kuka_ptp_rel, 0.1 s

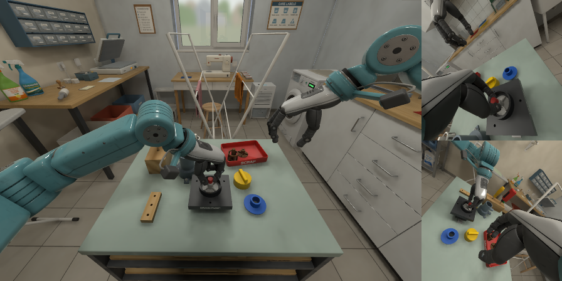R joints 115 55 -79 99 112 -74 -18, 515 -200 1065, 0 0 -100, 42 91 0, 43, tips 15 18 125, 24 76 125, 6 76 126. L joints 87 27 -65 111 74 -75 14, 476 1 955, 0 0 -100, -42 91 0, 4, tips 15 -33 124, 16 -60 126, 6 -45 62. Torso joints 214. Base. Head 0 35. Camera 196 0 1285, 82 0 -57, 0 -100 0

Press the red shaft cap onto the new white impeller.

R: GRIP(43.6)
L: GRIP(6.8)
